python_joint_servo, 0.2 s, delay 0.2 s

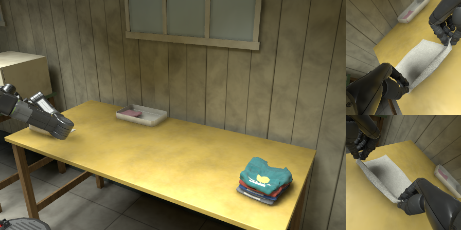R joints 46 33 -65 120 31 -87 58, 396 -62 87, -11 2 -99, 96 25 -10, 0, tips 15 36 125, 21 50 125, 3 49 125, -13 47 122, -27 49 110. L joints 51 47 -69 123 38 -77 59, 399 129 88, -11 -2 -99, -97 24 10, 0, tips 15 -37 125, 22 -50 126, 6 -50 125, -12 -47 121, -27 -49 110. Torso joints 336. Base. Camera -735 -1627 905, 78 48 -39, 52 -85 -2
right.servo_j([0.806, 0.570, -1.126, 2.094, 0.540, -1.514, 1.010])
right.gripper.move(0.000)
right.move_thumb(0.015, 0.036, 0.125)
right.move_index(0.021, 0.050, 0.125)
right.move_middle(0.003, 0.049, 0.125)
right.move_ring(-0.013, 0.047, 0.122)
right.move_little(-0.027, 0.049, 0.110)
left.servo_j([0.896, 0.818, -1.212, 2.150, 0.660, -1.339, 1.030])
left.gripper.move(0.000)
left.move_thumb(0.015, -0.037, 0.125)
left.move_index(0.022, -0.050, 0.126)
left.move_middle(0.006, -0.050, 0.125)
left.move_ring(-0.012, -0.047, 0.121)
left.move_little(-0.027, -0.049, 0.110)
torso.move(0.336)
base.move(0.000, 0.000, 0.000)

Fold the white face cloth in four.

right.servo_j([0.891, 0.525, -1.085, 1.909, 0.711, -1.496, 0.916])
right.move_thumb(0.022, 0.082, 0.099)
right.move_index(0.018, 0.024, 0.112)
right.move_middle(0.005, 0.037, 0.119)
right.move_little(-0.027, 0.050, 0.110)
left.servo_j([0.976, 0.741, -1.178, 1.949, 0.843, -1.344, 0.899])
left.move_thumb(0.022, -0.082, 0.099)
left.move_index(0.017, -0.025, 0.112)
left.move_middle(0.005, -0.038, 0.119)
